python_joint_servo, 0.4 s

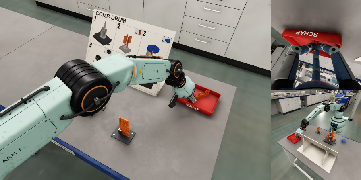R joints 10 67 45 -22 30 -53, 782 -191 36, 49 -29 -82, 51 86 0, 2, tips 0 -11 147, 6 5 146, -6 5 146. Torso joints 284. Base. Camera 163 -342 704, 55 41 -73, 60 -80 1
arm.servo_j([0.171, 1.169, 0.779, -0.382, 0.522, -0.920])
arm.gripper.move(0.002)
arm.move_thumb(0.000, -0.011, 0.147)
arm.move_index(0.006, 0.005, 0.146)
arm.move_middle(-0.006, 0.005, 0.146)
torso.move(0.284)
base.move(0.000, 0.000, 0.000)

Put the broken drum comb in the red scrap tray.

arm.servo_j([0.171, 1.165, 0.781, -0.380, 0.524, -0.922])
arm.gripper.move(0.013)
arm.move_thumb(0.000, -0.018, 0.147)
arm.move_index(0.013, 0.008, 0.146)
arm.move_middle(-0.013, 0.008, 0.146)
